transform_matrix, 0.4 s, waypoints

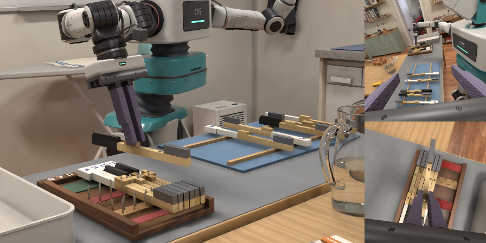R 367 -772 142, 31 -7 -95, -25 -97 -1, 12. L 382 221 466, -12 -92 -38, -97 18 -13, 128. Base. Camera 970 -1731 423, -45 87 -22, 89 45 -3
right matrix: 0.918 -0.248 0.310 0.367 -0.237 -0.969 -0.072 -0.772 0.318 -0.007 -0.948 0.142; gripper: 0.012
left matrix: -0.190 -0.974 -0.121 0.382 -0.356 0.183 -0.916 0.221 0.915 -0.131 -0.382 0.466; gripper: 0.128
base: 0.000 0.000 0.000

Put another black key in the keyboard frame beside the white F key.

right matrix: 0.877 -0.376 0.298 0.360 -0.356 -0.926 -0.121 -0.807 0.322 0.000 -0.947 0.108; gripper: 0.000
